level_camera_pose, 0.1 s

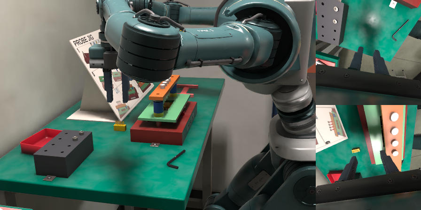R -58 290 1113, -1 100 0, 97 1 -24, 56. L -103 272 862, -1 100 0, 99 1 -13, 26. Base. Camera 456, -1 32 95, 100 3 0
R486573528499600500597501476056 L474568465499600500599501487026 B500500500

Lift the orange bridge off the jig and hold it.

R495570530500600500597500476056 L479564462499600499597500477026
